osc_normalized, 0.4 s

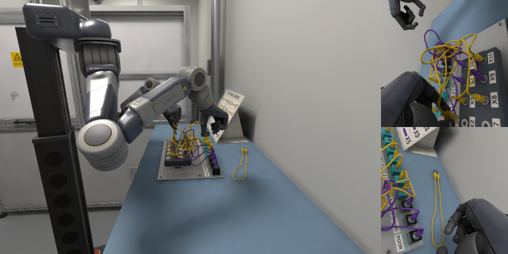R 421 -288 176, 0 0 -100, 91 42 0, 10, tips 18 29 106, 18 65 108, 6 44 74, -10 40 66, -21 39 59. L 376 28 138, 27 1 -96, -26 96 -7, 1, tips 14 -36 125, 16 -58 126, 6 -45 62, -10 -42 56, -22 -42 51. Base. Camera 100 -929 405, 34 90 -26, 93 -36 -1

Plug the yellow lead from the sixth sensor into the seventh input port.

[-0.002, -0.001, -0.004, 0.000, 0.000, 0.000, 0.79, 0.000, 0.000, 0.000, 0.000, 0.000, 0.000, 0.000, 0.000, 0.000, 0.000, 0.000, 0.000, 0.000, 0.000, 0.000, -0.010, 0.042, -0.231, -0.039, 0.269, 0.201, 0.99, 0.000, 0.000, 0.000, 0.000, 0.000, 0.000, 0.000, 0.000, 0.000, 0.000, 0.000, 0.000, 0.000, 0.000, 0.000, 0.000, 0.000, 0.000]
